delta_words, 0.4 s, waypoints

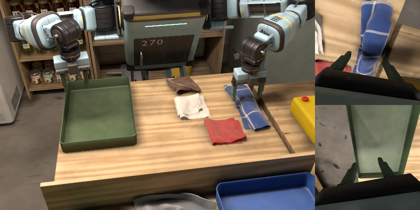R -294 668 953, -1 100 0, 95 1 30, 60. L 334 774 1031, 4 100 1, 99 -4 14, 93. Base. Camera 832, -1 62 78, 100 1 0

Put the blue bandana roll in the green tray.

R right 0 L left 1 down 25 tipleft 2
